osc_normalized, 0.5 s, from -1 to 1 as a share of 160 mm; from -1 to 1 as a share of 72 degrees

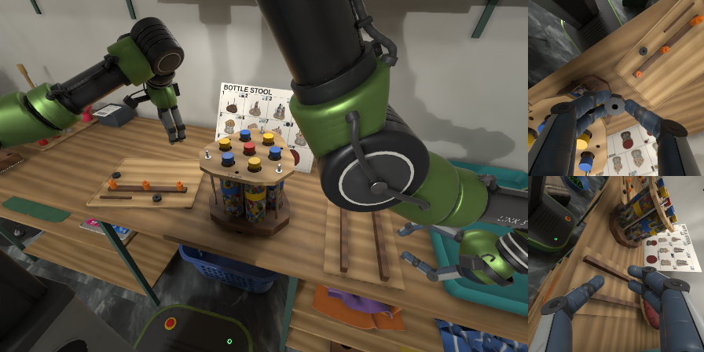R 231 -566 178, 41 74 -54, 63 19 75, 32, tips 0 -25 145, 12 24 147, -12 24 147. L 365 30 272, -1 -2 -100, 62 78 -2, 18, tips 0 19 144, 12 -15 146, -12 -17 146. Base. Camera -124 -343 604, 74 18 -64, 24 -97 0

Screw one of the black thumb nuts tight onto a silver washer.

[0.000, 0.000, 0.000, 0.000, 0.000, 0.000, 0.50, 0.000, 0.000, 0.000, 0.000, 0.000, 0.000, 0.000, 0.000, 0.000, 0.006, -0.507, 0.027, 0.002, -0.005, -0.167, 0.94, 0.000, 0.000, 0.000, 0.000, 0.000, 0.000, 0.000, 0.000, 0.000, 0.000, 0.000, 0.000]
